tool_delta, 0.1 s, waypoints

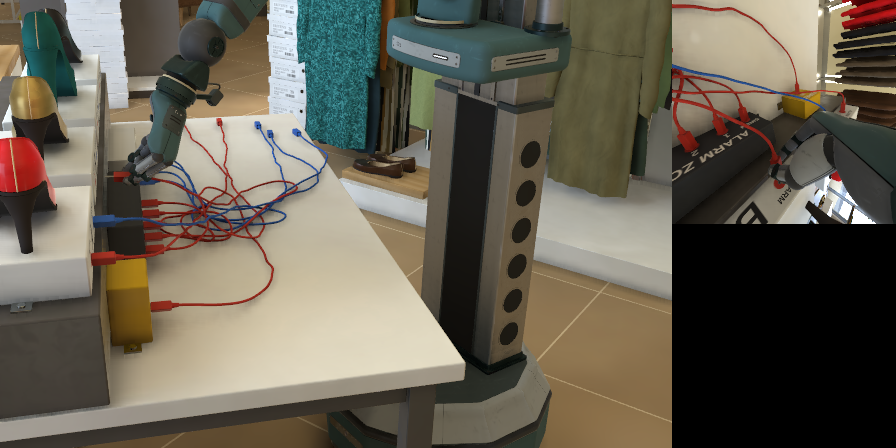R -320 469 1231, -73 67 12, 23 40 -89, 2, tips 16 35 124, 16 58 126, 7 45 63. Base. Camera 628, 1 41 91, 100 -2 0

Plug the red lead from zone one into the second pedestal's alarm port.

R498500502500499500498t500507498i501492498m500500500 B500500499
